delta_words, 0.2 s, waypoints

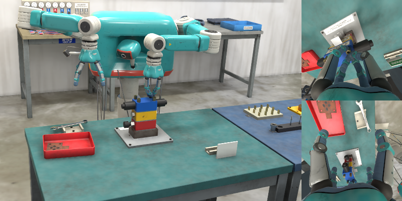R -221 461 1504, 0 100 0, 60 0 80, 126, tips 0 -73 123, 73 0 123, 0 73 123, -73 0 123. L 34 523 1545, 2 100 0, 73 -1 68, 0, tips 0 4 122, 20 0 128, 0 -5 122, 2 0 120. Base. Camera 707, 2 34 94, 100 -5 0

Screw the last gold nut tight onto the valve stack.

R right 0t500501500i500500500m500500500r500500500 L left 2 down 3 away 3 tipaway 0t500469471i443500440m500540454r533500458 B500500500
